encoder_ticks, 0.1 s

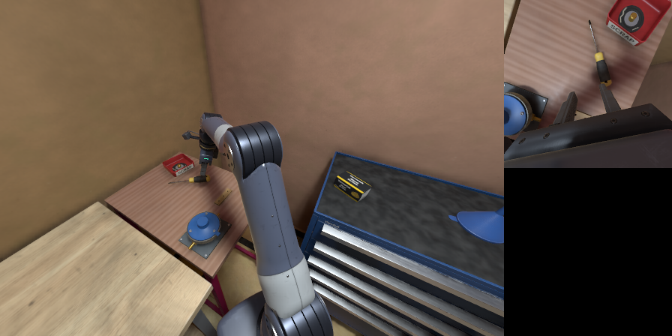R joints -3 41 58 16 71 -77, 639 87 126, 15 27 -95, 96 -26 8, 44. Torso joints 476. Base. Camera 20 120 612, 71 -30 -64, -39 -92 0
2017,2518,2712,2233,2856,1170,44,476,0,0,2048

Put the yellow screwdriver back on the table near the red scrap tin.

2021,2469,2757,2233,2864,1168,44,476,0,0,2048
